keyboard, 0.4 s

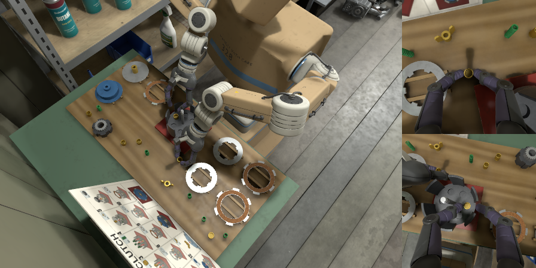R -74 850 525, -28 87 -41, -82 0 57, 24, tips 0 -20 146, 0 20 146. L -55 940 361, -40 86 -30, -59 1 81, 17, tips 0 17 146, 0 -17 147. Base. Camera 970, 2 90 44, 100 -2 0

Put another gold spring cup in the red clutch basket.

R> a65 r31 w12 z9 L> r2 x17 thumb 0 -4 -2 index 0 9 -4
